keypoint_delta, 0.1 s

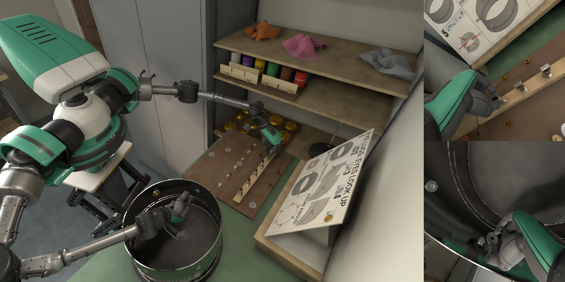R -79 720 481, 46 1 89, 0 100 -1, 11, tips 17 27 107, 18 64 108, 6 44 67, -10 42 60, -22 40 54. L 263 763 744, 0 100 1, -80 -1 60, 0, tips 14 -38 124, 18 -55 126, 6 -44 66, -9 -40 58, -21 -41 53. Base. Camera 833, 0 68 73, 100 0 0

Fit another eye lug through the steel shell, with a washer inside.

R500500500500504500500495500t500501499i501497499m500500500r500500500l501500499 L499493500496499503503499497t504487495i501514495m500500498r499499499l500499498 B500500500
